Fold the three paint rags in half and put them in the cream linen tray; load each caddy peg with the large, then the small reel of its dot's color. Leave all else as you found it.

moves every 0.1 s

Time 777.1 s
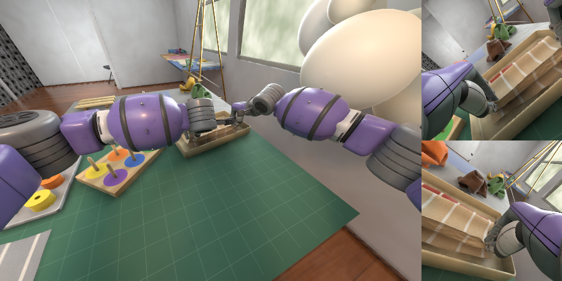C537 R525583382492597524469475592000t514541623i521554625m504555625r487558623e581544287 L483583358492597523533525409000t513460623i520446625m505444625r487444622e426540293 E500537

Rt501485501i499514500m500511500r501507499 Lt503514500i501486499r500491500
Rt500493501i500506500m500505501 L500500500t500506500i500494499m499496500
Rt500499500i500501500 Li500498500
Ri500498500 Li500501501r500499500
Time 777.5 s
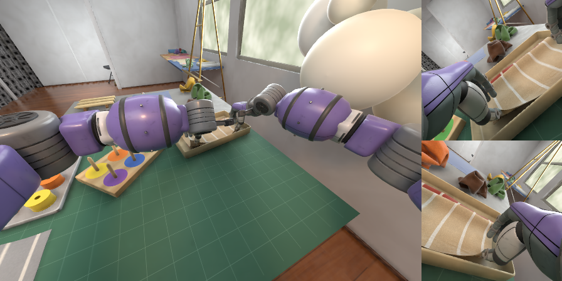C537 R525583381492597524468475591023t515528624i521566625m504565625r488565622e581544287 L483583357492597525533526409022t515472624i521434625m504435625r488436622e425541293 E500537

Lm500501500
Li500501500
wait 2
R500498499500501500500 L501498499
R501496498 L501496498500501501500
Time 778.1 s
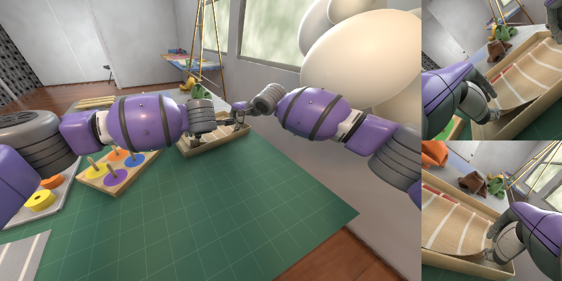C537 R525583381492597524468474591020t515529624i521564625m504565625r488565622e581544287 L483583357492597525533526409021t515471624i521436625m504436625r488435622e425540293 E500537

R502493497500501501500 L502493497
R502491497500502501500 L502491497499501500500
R501489498500502500500 L502489497499502500500
R500487499500502500500 L501488497499503501500e497490499
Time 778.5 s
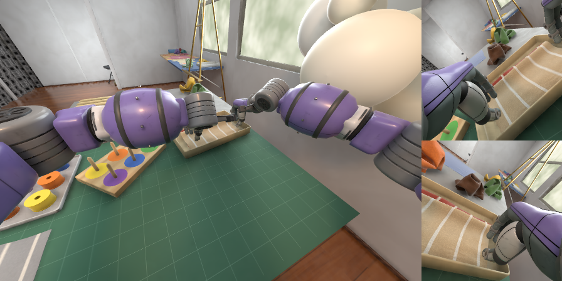C537 R525579380492597525471474592020t515529624i521564625m504565625r488565622e583542287 L484579356492597524531526408021t515471624i521436625m504436625r488435622e425539293 E500537

R499486499499503500500 L500487497499504500500
R498486499499503500500 L499486497499504500500
R497487499499503500500 L498486498498505500500
R497487499498503499500 L498486498498505499500
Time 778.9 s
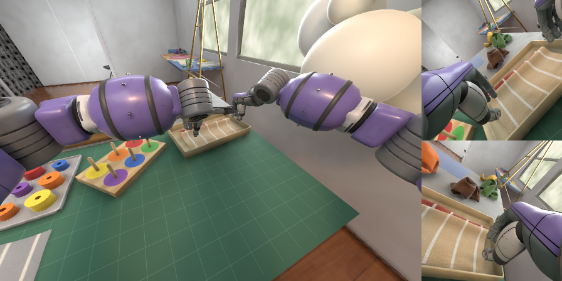C537 R525573380493597523475476594020t515529624i521564625m504565625r488565622e582539287 L484573355493597522524523406021t515471624i521436625m504436625r488435622e423535292 E500537

R497488499498502499500 L498488498498505499500
R497490499498502499500 L497490498498505499500
R498492499498502499500 L498492499499504499500
R498494500 L499494500499503500500
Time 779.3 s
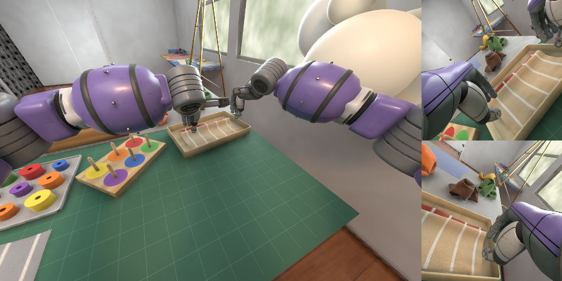C537 R524569379495598521478479595020t515529624i521564625m504565625r488565622e580536288 L483569354496598521518521404021t515471624i521436625m504436625r488435622e419533291 E500537

L499497500
hold
hold
hold
B498501500
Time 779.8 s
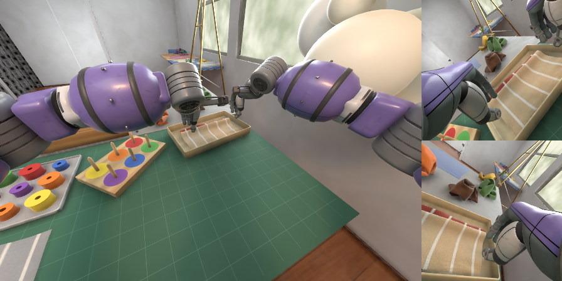C537 R523568379495598521478479595020t515529624i521564625m504565625r488565622e579536289 L483568354496598520517521404021t515471624i521436625m504436625r488435622e419533291 E500537

B494503501
B489506501
B483509502
B478512502
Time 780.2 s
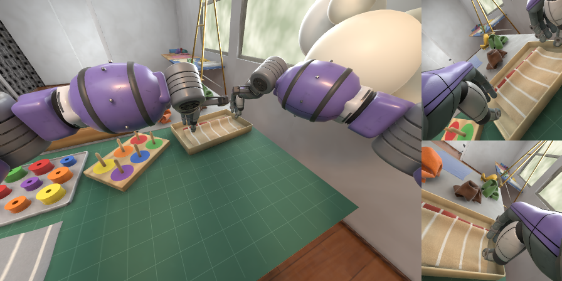C537 R523568379495598520478479595020t515529624i521564625m504565625r488565622e580536289 L483568354496598520517521404021t515471624i521436625m504436625r488435622e420533292 E500537

B472515503
B467518504
B463520505
B458522505
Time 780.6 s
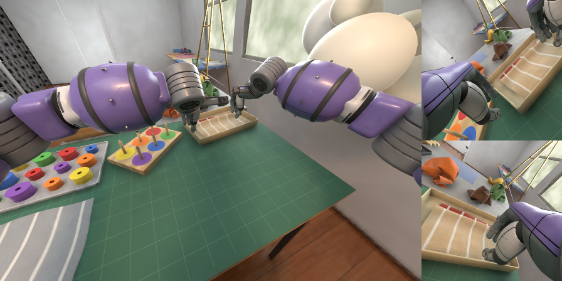C537 R523568379495598520478479595020t515529624i521564625m504565625r488565622e579536288 L483568354496598520517521404021t515471624i521436625m504436625r488435622e419533290 E500537

B454524505
B450526505
B447528506
B444530506
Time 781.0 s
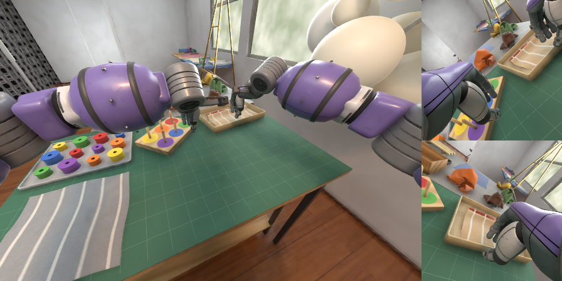C537 R523568379495598521478479595020t515529624i521564625m504565625r488565622e581536291 L483568354496598520517521404021t515471624i521436625m504436625r488435622e421533294 E500537

B441531507
B439532507
B437533507
B436534507
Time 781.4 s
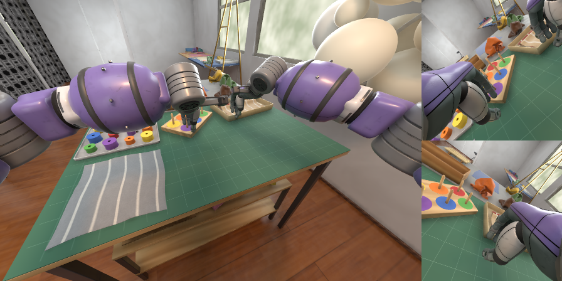C537 R523568379495598521478479595020t515529624i521564625m504565625r488565622e581536292 L483568354496598520517521404021t515471624i521436625m504436625r488435622e421533294 E500537

B437534507
B438533507
B438533507
B438533507
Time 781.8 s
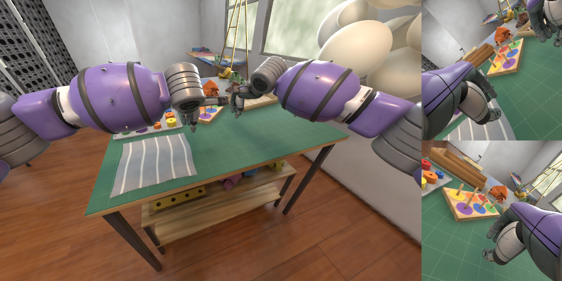C537 R523568379495598521478479595020t515529624i521564625m504565625r488565622e579536288 L483568354496598520517521404021t515471624i521436625m504436625r488435622e419533290 E500537

B439532507
R500500500 B441531506
B445529506
B448528506
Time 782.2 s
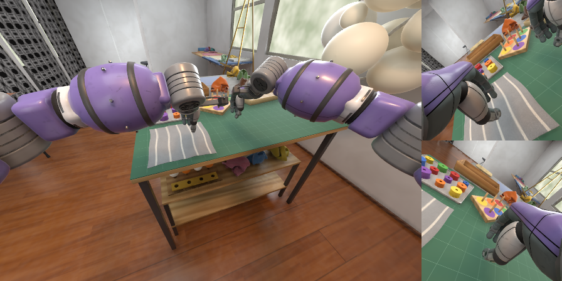C537 R523568379495598521478479595020t515529624i521564625m504565625r488565622e581536291 L483568354496598520517521404021t515471624i521436625m504436625r488435622e421533294 E500537

B451526506
B455524505
B460521504
B465519504
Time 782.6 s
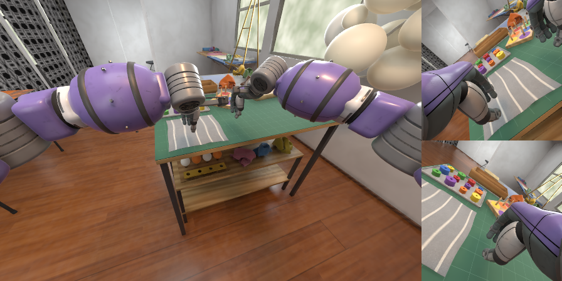C537 R523568379495598521478479595020t515529624i521564625m504565625r488565622e579536289 L483568354496598520517521404021t515471624i521436625m504436625r488435622e419533291 E500537

B470516504
B475513503
B480511502
B485508501
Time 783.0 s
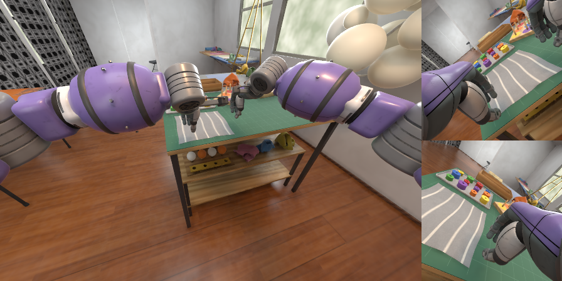C537 R523568379495598521478479595020t515529624i521564625m504565625r488565622e580536290 L483568354496598520517521404021t515471624i521436625m504436625r488435622e420533292 E500537

B492505501
L501501501
hold
hold
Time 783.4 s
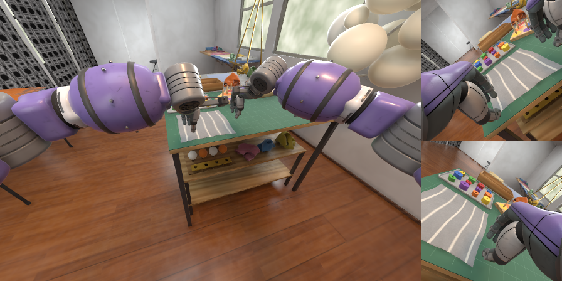C537 R523568379495598521478479595020t515529624i521564625m504565625r488565622e579536288 L483568354496598520517521404021t515471624i521436625m504436625r488435622e419533290 E500537

hold
hold
hold
Rt500498501i500502500m500501500r500501500 Lt500501500i500498500m500498500r500498500
R500501498t500493501i500507500m500507500r500507500 L499501500t500507500i500493500m500493500r500493500
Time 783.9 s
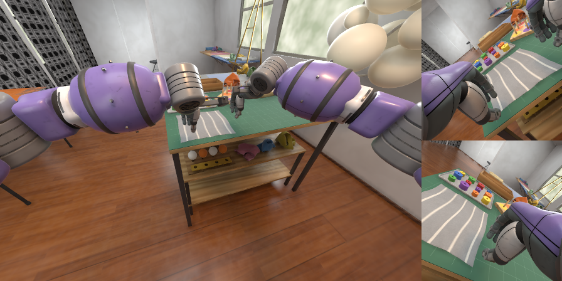C537 R523568379495598521478479595021t515529624i521565625m504565625r488565622e579536289 L483568354496598520517521404021t515471624i521435625m504435625r488435622e419533291 E500537

R501503496t500488500i500513500m500513500r500511500 L499503500t500512500i500487500m500487500r500489500
R502506495t500484500i500516500m500516500r500515500 L498505500t500516500i500484500m500484500r500485500
R501507494500499500500t500482500i500517500m500517500r500517500 L498507500t500518500i500483500m500483500r500483500
R501508493t500482500i500517500m500517500r500519500 L497508501t500518500i500483500m500482500r500481500
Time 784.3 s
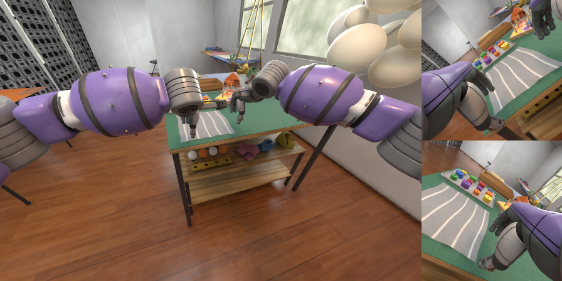C537 R524571377495598521477479595060t515509625i521585625m504585626r488585622e581537288 L482571354496598520517521404060t515491624i521415625m504415625r487415622e418534290 E500537

R501509492500499500500t500482500i500517500m500518500r500517499 L497509501t500519500i500485500m500482500r500483499
R502510493500498500500t500483499i500517499m500518500r500517499 L496510501500499500500t500518499i500483499m500482500r500483499
R502509494t500487498i500512498m500513499r500510500 L496510502t500513499i500487499m500487500r500490500
R501509494500499500500i500507499r500506500 L497509502501499500500r500494500
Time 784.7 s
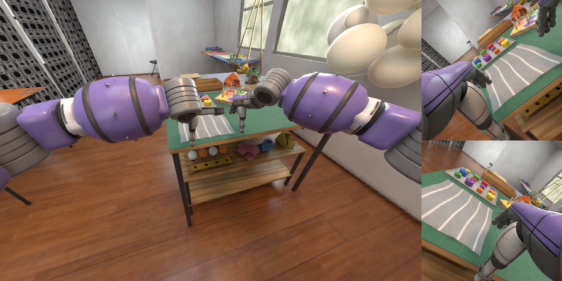C537 R524575374495598521475478594096t515490624i521604624m504605625r488604622e584539286 L480575355495598521518521404096t515511623i521395624m504395625r487396622e417536290 E500537

R500510495500498500500r500504500 L497509502r500496500
R500509497m500501500 L497509502501499500500
R501509497500499500500 L496509503
R501509498501498500500 L497510503500499500500
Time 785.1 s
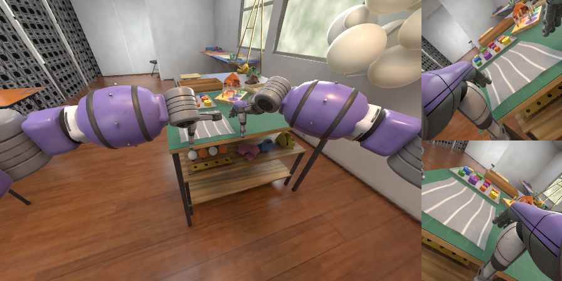C537 R525579372494598521473478594096t515488623i521606624m504607625r488607622e586541285 L479579356495598522519522404096t515512623i521396625m504394625r487393622e417539290 E500537

R500509499501498501500 L498509503
R500509500500498501500 L498509504501499500500
R500509500500498500500 L497509504501498500500
R500510501501498500500 L498509504501498500500e500501500
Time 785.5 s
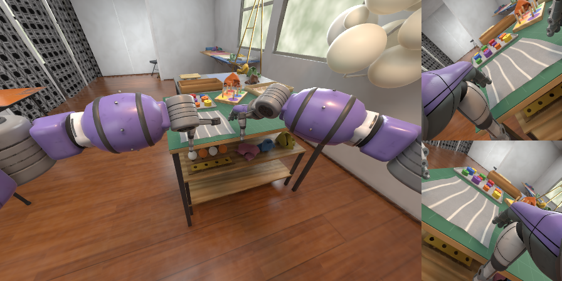C537 R524583372493597522470477593096t515488623i521606624m504607625r488607622e587543284 L478583357495597522522523405096t515512623i521396625m504394625r487393622e417541290 E500537

R500510502501498500500 L498509505
R499509504501498500500 L498508505501499500500
R498508504501498501500 L498509505501498500500
R499508504501498501500 L498508505502498500500
